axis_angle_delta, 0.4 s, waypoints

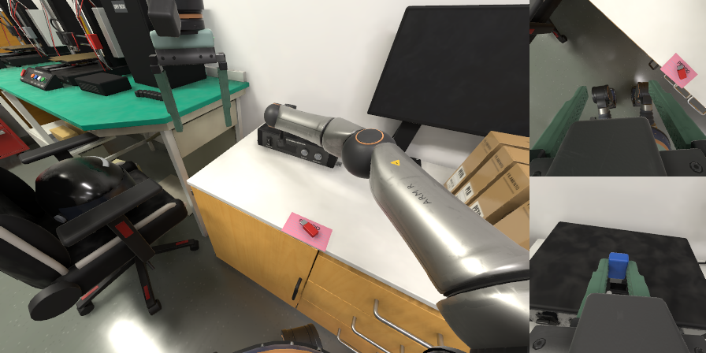R 767 -319 158, 68 -62 -39, -67 -74 1, 23. L 474 10 313, 0 0 -100, 0 -100 0, 80. Camera 122 -21 468, 73 -18 -66, -25 -97 0

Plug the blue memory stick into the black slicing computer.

right position: -0.3 -0.4 -0.9; rotation: -0.53 0.85 0.04 0.1; gripper: 0.0
